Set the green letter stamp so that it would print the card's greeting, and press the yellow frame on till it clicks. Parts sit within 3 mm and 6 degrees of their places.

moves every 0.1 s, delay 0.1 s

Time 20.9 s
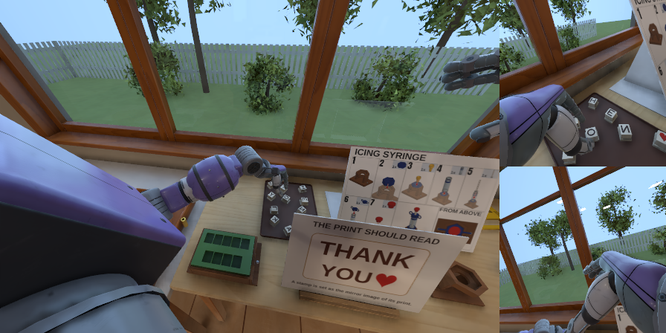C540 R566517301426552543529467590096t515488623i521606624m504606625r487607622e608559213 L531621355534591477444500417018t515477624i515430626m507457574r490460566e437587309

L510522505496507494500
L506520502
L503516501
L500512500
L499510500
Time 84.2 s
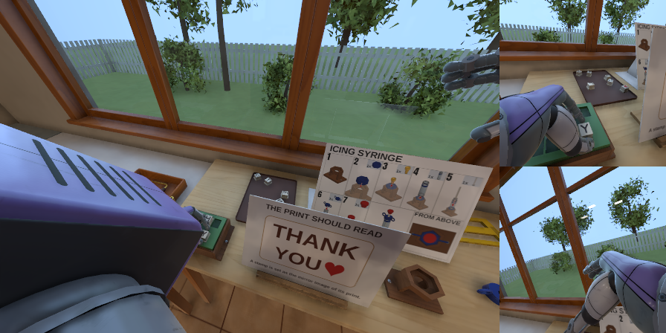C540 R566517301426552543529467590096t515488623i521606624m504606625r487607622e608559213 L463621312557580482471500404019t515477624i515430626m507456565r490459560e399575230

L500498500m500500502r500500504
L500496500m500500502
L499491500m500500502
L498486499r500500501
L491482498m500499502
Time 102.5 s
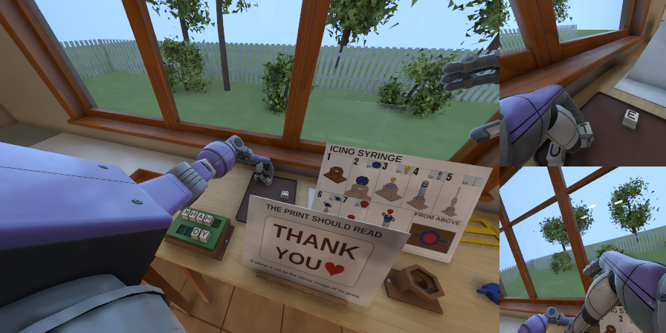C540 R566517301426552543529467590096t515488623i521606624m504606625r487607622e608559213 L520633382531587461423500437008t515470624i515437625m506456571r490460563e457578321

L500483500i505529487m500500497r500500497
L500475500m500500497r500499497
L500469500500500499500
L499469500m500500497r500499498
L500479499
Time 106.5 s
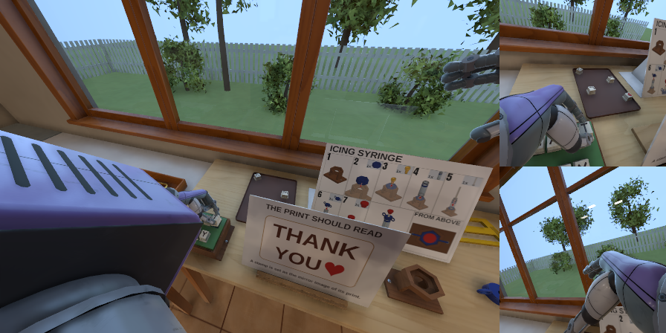C540 R566517301426552543529467590096t515488623i521606624m504606625r487607622e608559213 L470617323557576469473482406008t516469624i516437625m506455563r489457556e393574254

L500505500
L500505500
L499504501
hold
L498501503
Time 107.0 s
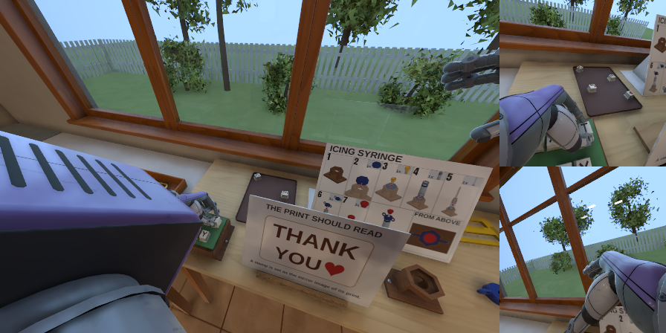C540 R566517301426552543529467590096t515488623i521606624m504606625r487607622e608559213 L470620323557576469473482406008t516469624i516437625m506455563r489457556e393575254

L498500503
L499501502502500502500
L501501499507500505500
L502502496512500508500
L503503494514500509500
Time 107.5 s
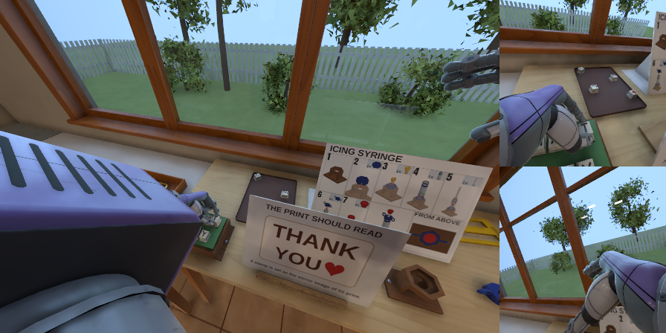C540 R566517301426552543529467590096t515488623i521606624m504606625r487607622e608559213 L470620324554580474473487405008t516469624i517437625m506455563r489457556e394575253

L503503495512500508500
L502502497
L502501498502500502500
hold
hold
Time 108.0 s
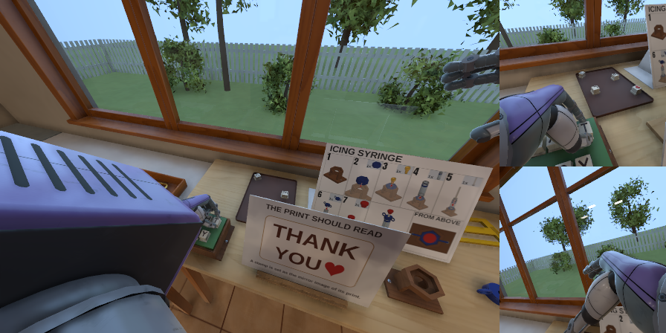C540 R566517301426552543529467590096t515488623i521606624m504606625r487607622e608559213 L471621323546588486474498403008t516469624i517437625m506455563r489457556e396578247

hold
Lt503482494i502518494
Lt500497499i500503499
Lt500501500i500499500
Lt500501500i500499500
Lt500502500i500499500
L500501500t500502500i500498500
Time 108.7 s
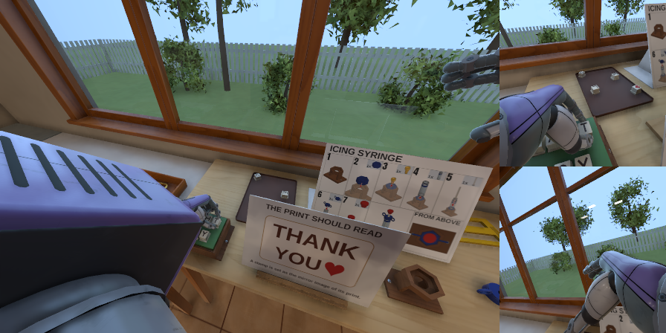C540 R566517301426552543529467590096t515488623i521606624m504606625r487607622e608559213 L471621323546588486474498403011t516471624i516434626m506455563r489457556e396578247

Lt500506500i500495500m500501503r500501503
Li499495500m500501507r501502506
Li499498500m500502507r501503507
Lm500500506r500502506
L500499500m500500505
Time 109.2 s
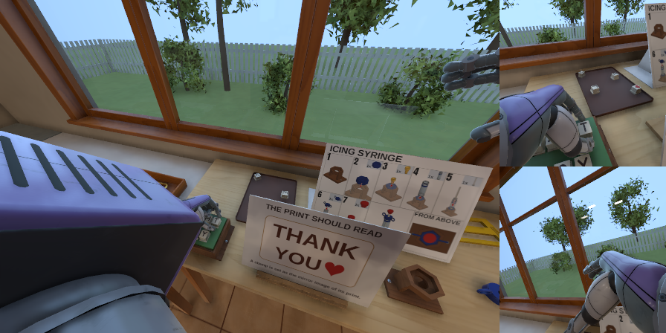C540 R566517301426552543529467590096t515488623i521606624m504606625r487607622e608559213 L471621323546588485474498403019t515477624i516429626m506457570r490460563e396578247

L500496500i499501500m500500502r500500502
L499491500m500499502
L498486499r500500501
L495483497
L489482495
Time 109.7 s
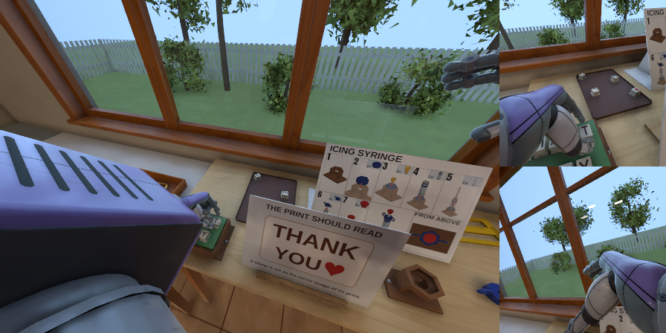C540 R566517301426552543529467590096t515488623i521606624m504606625r487607622e608559213 L470617323546588486474498403019t515477624i515430626m507456574r490460566e395577247

L484482494
L484482494
L488485495
L495492497
hold
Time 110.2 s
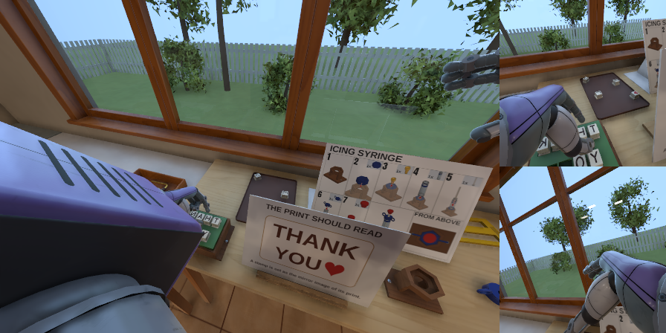C540 R566517301426552543529467590096t515488623i521606624m504606625r487607622e608559213 L464609320546588486474498403019t515477624i515430626m507456574r490460566e392569243

hold
hold
L503496509501503498500
L507493519502506497500
L514497533503511495500
L520505543503514493500
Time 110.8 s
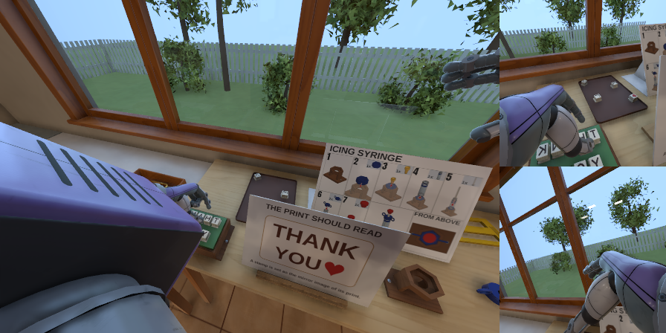C540 R566517301426552543529467590096t515488623i521606624m504606625r487607622e608559213 L465607323547587485470499405019t515477624i515430626m507456574r490460566e390569247

L523511547503516492500
L524514547503517492500
L524515544503517492500
L524515543503517492500
L524515539503517493500
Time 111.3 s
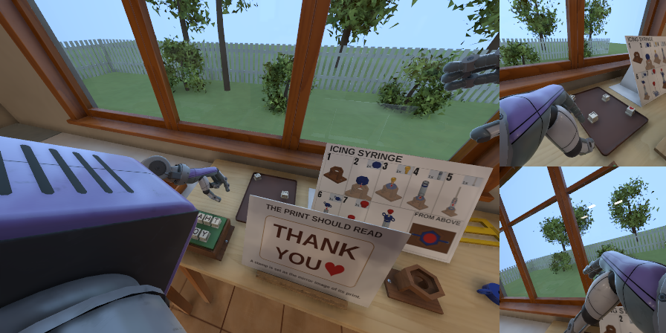C540 R566517301427553543529467590096t515488623i521606624m504606625r487607622e608559213 L477612345552581474445509417019t515477624i515430626m507456574r490460566e395571278

L526514535503517494500
L528512528503517495500
L531508520503518496500
L533502506504518498500
L535497493505519501500
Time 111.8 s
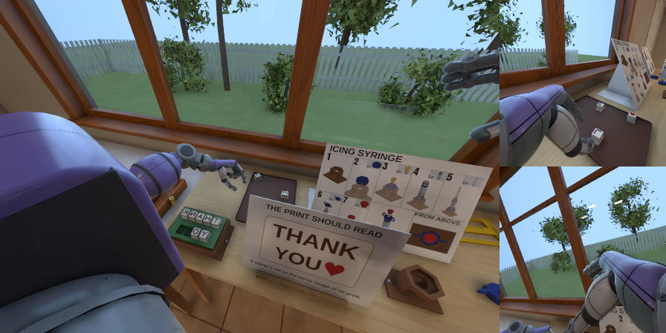C540 R566517301427553543529467590096t515488623i521606624m504606625r487607622e608559213 L490618361551577461424519438019t515477624i515430626m507456574r490460566e415580300

L536492477506517504500
L535489466506516506500
L535492463506516507500
L535497469505516507500
L535505482502517506500
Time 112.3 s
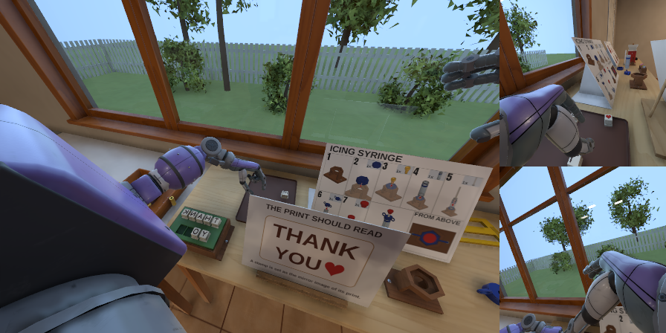C540 R566517301426552543529467590096t515488623i521606624m504606625r487607622e608559213 L508615349532584456407518467019t515477624i515430626m507456574r490460566e424580308

L533510495500517505500
L532509501499518506500
L529504501499518507500
L526498497499516507500
L521497493500513506500
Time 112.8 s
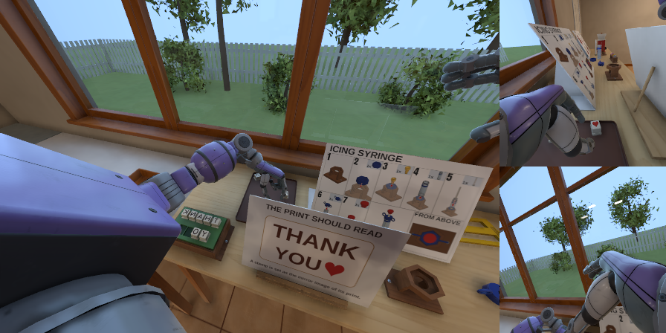C540 R566517301427553543529467590096t515488623i521606624m504606625r487607622e608559213 L523618345508586450400507498019t515477624i515430626m507456574r490460566e446581317

L513503493500508504500
L507509496500504503500
L502508498
hold
L500501500
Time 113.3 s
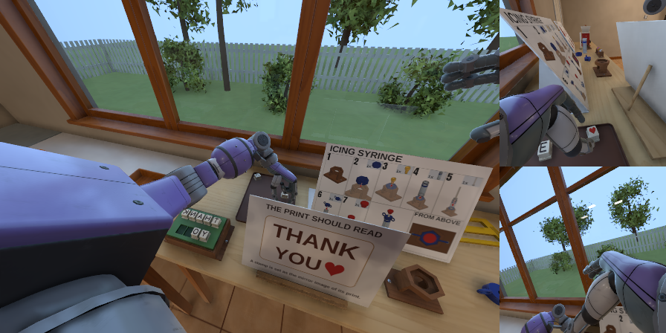C540 R566517301426552543529467590096t515488623i521606624m504606625r487607622e608559213 L529620342494586449401500511019t515477624i515430626m507456574r490460566e457579320

hold
hold
L505505492501501500500
L510511485501502500500
L511519482
L509521487500501500500
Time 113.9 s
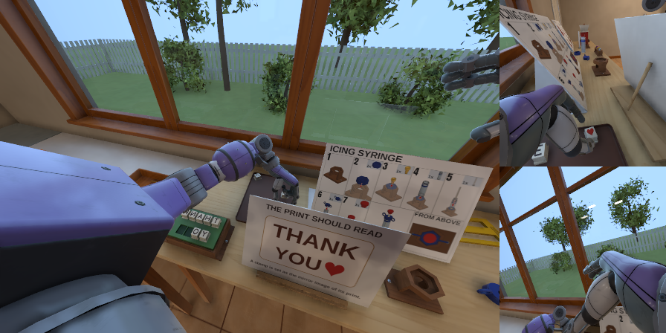C540 R566517301426552543529467590096t515488623i521606624m504606625r487607622e608559213 L531623339494587450401500512019t515477624i515430626m507456574r490460566e457580319

L505521493
L502516498
L500512500
L500509500
L500505500
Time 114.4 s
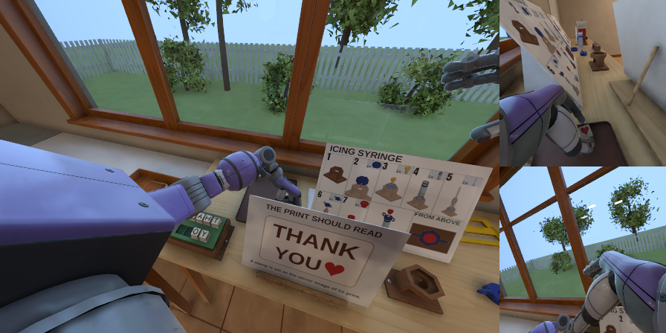C540 R566517301426552543529467590096t515488623i521606624m504606625r487607622e608559213 L533631336493587450401500513019t515477624i515430626m507456574r490460566e460584316

hold
hold
Lt499499501i500504500
Lt500493501i501509500
Lt500489500i501507500
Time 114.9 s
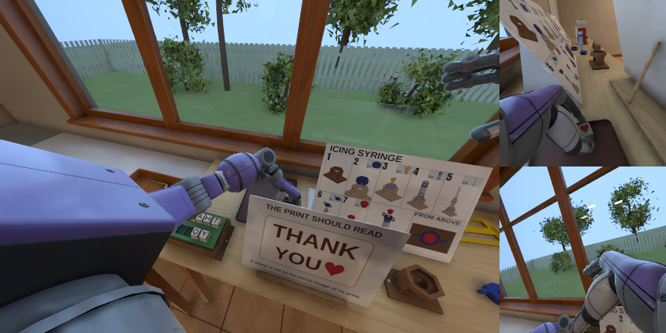C540 R566517301426552543529467590096t515488623i521606624m504606625r487607622e608559213 L533633336493587450401500513017t515477625i515432626m507456574r490460566e460584316

Lt500494500i501506500
Lt500495498i501507498
Lt502484495i503519493m500500498r500500498
Lt503473489i505528487m500500497r500500497
Lt503469487i505529486m500500497
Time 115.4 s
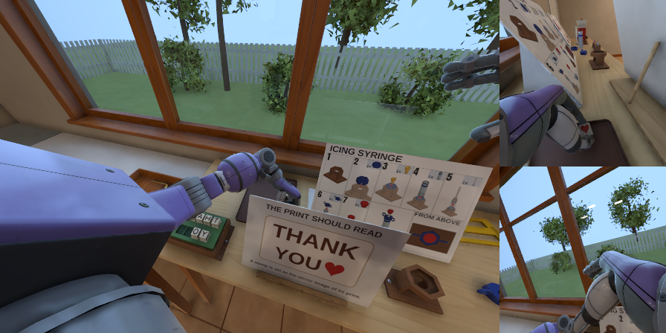C540 R566517301426552543529467590096t515488623i521606624m504606625r487607622e608559213 L533633336493587451401500513010t515472625i516438625m507456573r490460565e460584316

Lt504468487m500500497r500500497
L500497500m500500497r500500497
L500492500m500500497
L500482500m500500497r500499497
L500474500
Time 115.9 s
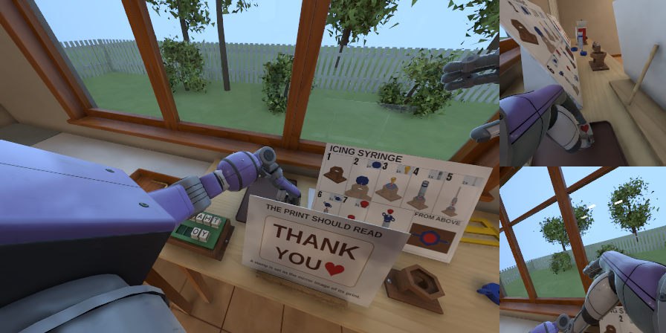C540 R566517301426552543529467590096t515488623i521606624m504606625r487607622e608559213 L533630336493587451401500513009t515471624i515439625m507456568r490460560e460584316

L500469500m500500497r500499497
L500469500
L500479500m500500497r500499498
hold
hold
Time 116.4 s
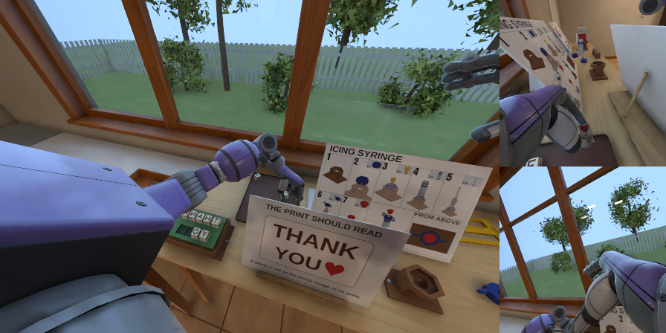C540 R566517301426552543529467590096t515488623i521606624m504606625r487607622e608559213 L533618336493587451401500513009t515471624i515439625m507456564r490458556e457581318

hold
L494490498500497498500
L487479496500494496500e470498498
L475469493500489493500
L467465490500484491500
L462463488501482491500
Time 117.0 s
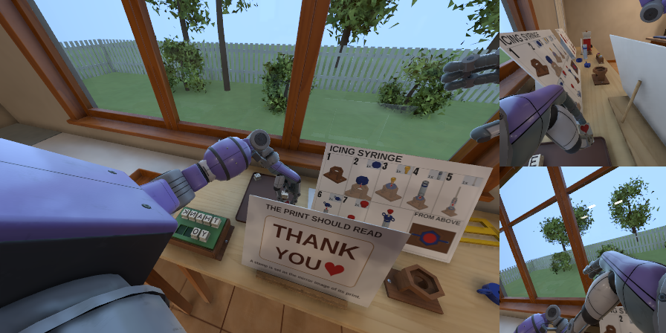C540 R566517301426552543529467590096t515488623i521606624m504606625r487607622e608559213 L529611334502587451400505505009t515471624i515439625m507456563r490458556e446580317

L462464489501482491500
L461464493501481492500
L461465496500481494500
L461467500499481496500e450474471
L459471502498480498500e460486465
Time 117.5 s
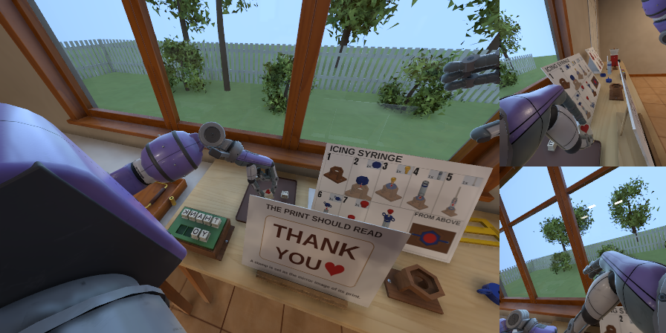C540 R566517301426552543529467590096t515488623i521606624m504606625r487607622e608559213 L510592330530586459406519473009t515471624i515439625m507456563r490458556e412571306

L457484500497480498500e471507454
L453497496497480497500
L448508491497480497500
L445516486497480497500
L444522484497479497500
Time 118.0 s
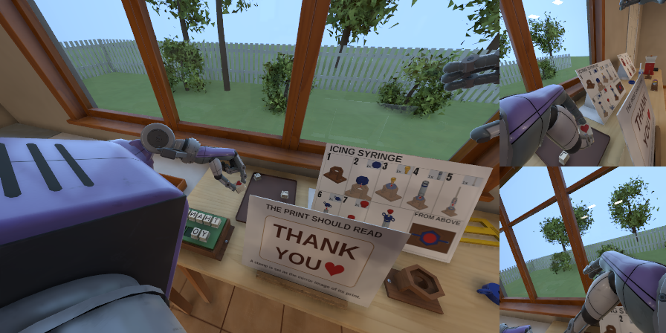C540 R566517301426552543529467590096t515488623i521606624m504606625r487607622e608559213 L488585329547583469422523441009t515471624i515439625m507456563r490458556e398575280

L444524483497479497500
L446525485495481498500
L448527487494481498500
L449530488493481497500
L452533489493481497500
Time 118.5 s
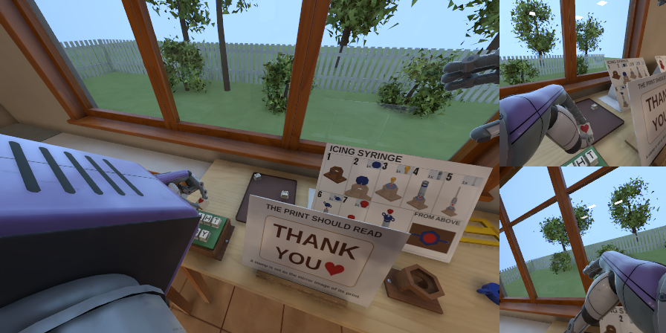C540 R566517301426552543529467590096t515488623i521606624m504606625r487607622e608559213 L461596322560578484449522417009t515471624i515439625m507456563r490458556e400582242

L459536491493484498500
L470536494494488499500
L484530497497494499500
L493522499
L498512500
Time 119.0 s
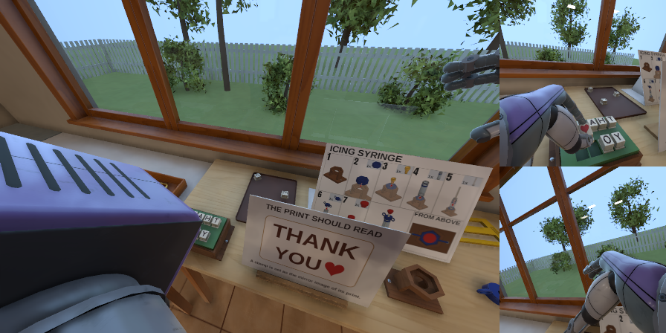C540 R566517301426552543529467590096t515488623i521606624m504606625r487607622e608559213 L444612319566574492472514405009t515471624i515439625m507456563r490458556e408584227

hold
hold
hold
L500500500
L499502499500499500500
L499503499
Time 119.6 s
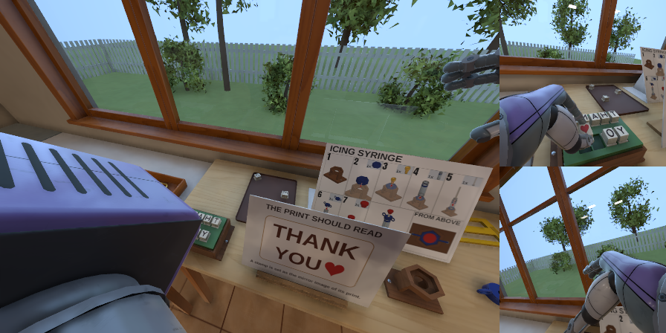C540 R566517301426552543529467590096t515488623i521606624m504606625r487607622e608559213 L443615319566574492472515405009t515471624i515439625m507456563r490458556e409585227

L500505499500499500500
L500505500
L500506500
L500506500
L500505500
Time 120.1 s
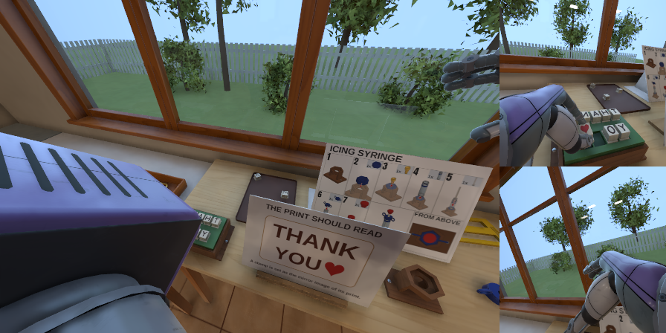C540 R566517301426552543529467590096t515488623i521606624m504606625r487607622e608559213 L443618318567574493473515405009t515471624i515439625m507456563r490458556e410585226

L499504500
L498502499
L497501498
L497500498
L498501499499500504500
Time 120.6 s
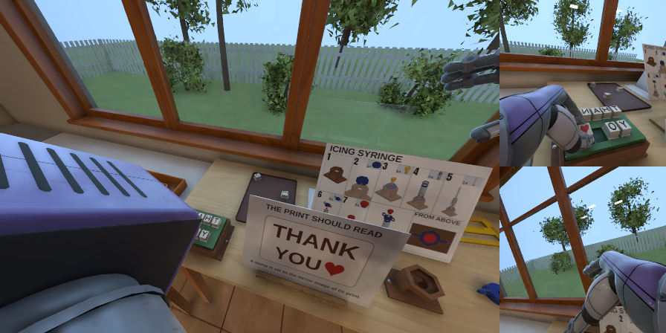C540 R566517301426552543529467590096t515488623i521606624m504606625r487607622e608559213 L442619318567574493473515405009t515471624i515439625m507456563r490458556e410586226

L501501501496500510500
L504502501494500514500
L506503502494500516500
L505503502495500513500
L503502502
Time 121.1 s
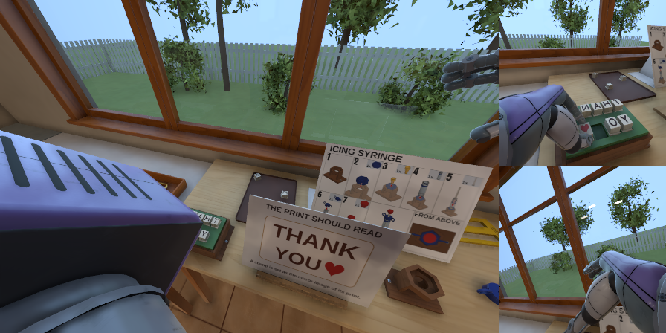C540 R566517301426552543529467590096t515488623i521606624m504606625r487607622e608559213 L443621318553584487472504404009t515471624i516438625m507456563r490458556e405582228

L501501501
hold
L501501500
hold
hold
L500500500
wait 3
Lt502479493i503520493r500499500
Lt501495499i501505499r500499500
Lt500501500i500499500r500501500
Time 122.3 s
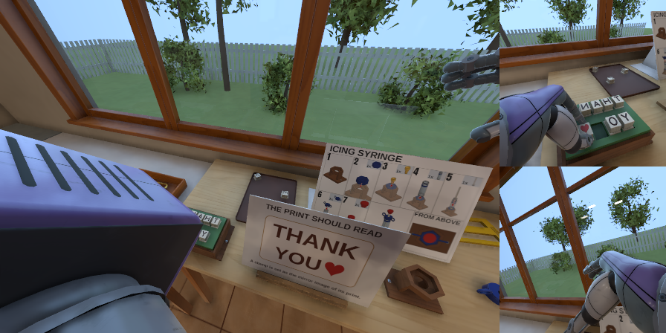C540 R566517301426552543529467590096t515488623i521606624m504606625r487607622e608559213 L443621318548586485471500404009t515471624i515438625m507456563r490457556e404581229

Lt500501500i500499500r500501500
Lt500501500i500499500
Lt500502500i500498500
Lt500505500i500494500m500500502r500501502
Li500494500m500501505r500501505
Lt500502500m500500506r500502506
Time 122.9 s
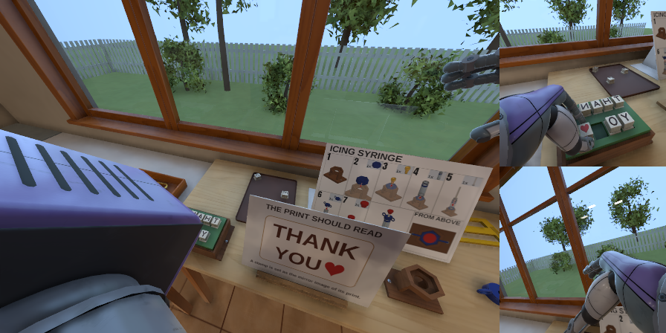C540 R566517301426552543529467590096t515488623i521606624m504606625r487607622e608559213 L443621318548586485471500404017t515476624i515432625m507456565r490459557e404581229

Lm499500506r500501506
L500499500m499500506r500500505
L500497500m500500502
L500493500m500500502
L499487499
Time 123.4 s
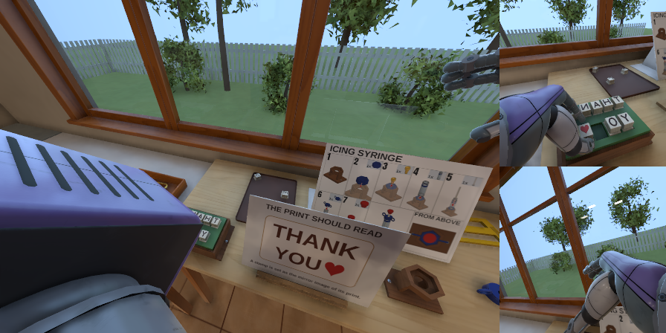C540 R566517301426552543529467590096t515488623i521606624m504606625r487607622e608559213 L443620318548586485471500404020t515477624i515429626m506456572r490460565e404581229

L495483498m500500502
L489482496
L484482494
L483483494
L487485495
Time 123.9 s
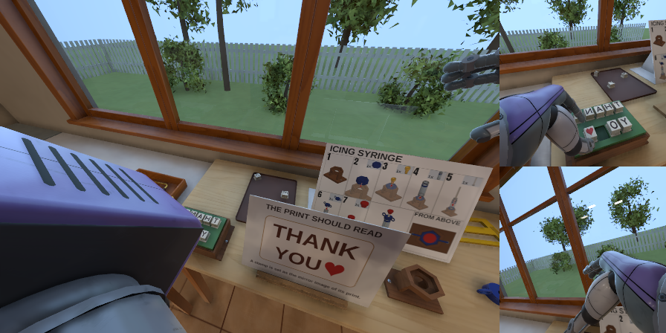C540 R566517301426552543529467590096t515488623i521606624m504606625r487607622e608559213 L439612317548586486472500404019t515477624i515429626m506457574r490460566e401577228

L493492497
hold
hold
L505493504502501500500
L511486510504503500500
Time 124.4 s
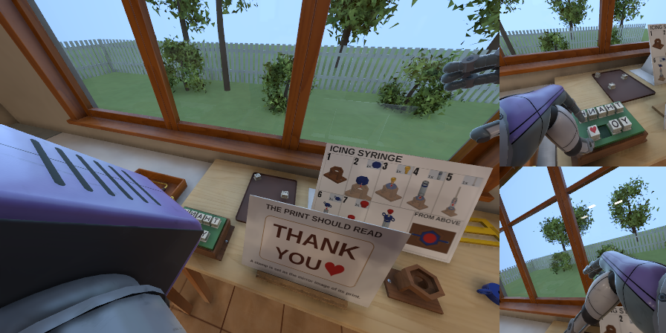C540 R566517301426552543529467590096t515488623i521606624m504606625r487607622e608559213 L436609316548586485471500404019t515477624i515429626m506457574r490460566e400574226

L523488521508507500500
L533496531512510500500
L539504536514512499500
L538507536514512499500
L538506537513512498500
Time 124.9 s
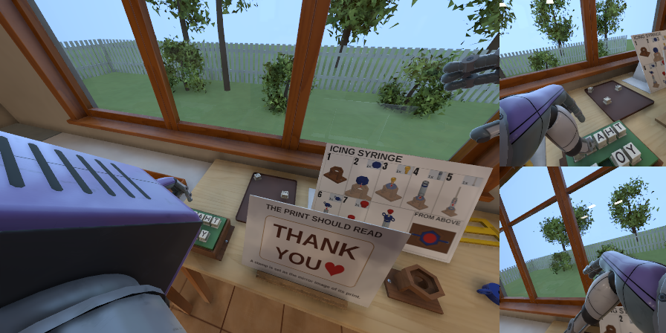C540 R566517301426552543529467590096t515488623i521606624m504606625r487607622e608559213 L450606329547588494457516411019t515477624i515429626m506457574r490460566e399579238

L537503537511513497500
L537503540509515499500
L535504540507516502500
L535509540506516505500
L534515539505515508500
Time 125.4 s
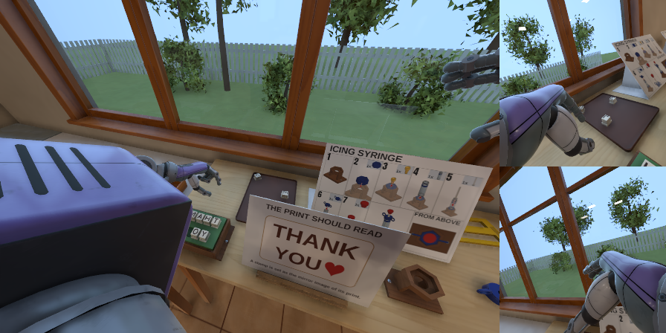C540 R566517301427553543529467590096t515488623i521606624m504606625r487607622e608559213 L469608349546588495436530429019t515477624i515429626m506457574r490460566e402585265

L534517538506513510500
L534516537506512511500
L536513538506512512500
L538508538506511513500
L539502538506509515500e544493549
